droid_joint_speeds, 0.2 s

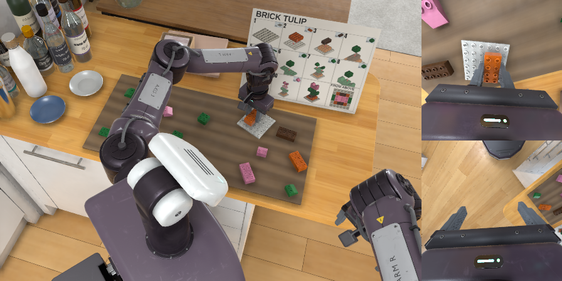R joints -23 146 46 119 -66 46 163, 408 -175 323, 0 0 -100, 0 100 0, 110. L joints 90 45 -110 65 -71 8 127, 567 371 41, 0 0 -100, -27 96 0, 30. Torso joints 830. Base. Camera -20 -232 1176, 30 45 -84, 83 -56 0

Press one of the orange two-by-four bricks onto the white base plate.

[0.00, 0.00, 0.00, 0.00, 0.00, 0.00, 0.00, 0.00, -0.01, -0.01, 0.00, -0.02, 0.01, 0.00, -0.01, 0.82, 0.000, 0.000, 0.000, 0.00]
